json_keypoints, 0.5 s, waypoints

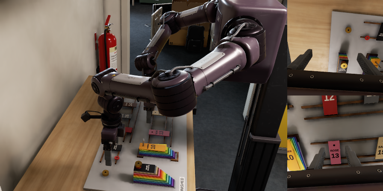R 374 -96 846, 0 0 -100, 2 -100 0, 48. L 466 267 934, 0 0 -100, 2 -100 0, 110. Base. Camera 262 1047 1632, 11 -86 -50, -99 -14 3
{"right": {"points": [374.8, -95.9, 966.0, 373.8, -61.9, 846.0, 374.9, -130.0, 846.0]}, "left": {"points": [466.0, 266.8, 1054.4, 467.7, 201.6, 934.5, 464.8, 331.6, 934.3]}, "base": [0.0, 0.0, 0.000]}

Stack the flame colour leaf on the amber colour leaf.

{"right": {"points": [367.5, -282.4, 935.3, 366.5, -248.5, 815.2, 367.6, -316.6, 815.3]}, "left": {"points": [466.0, 266.1, 1054.6, 467.7, 201.0, 934.7, 464.8, 330.9, 934.5]}}
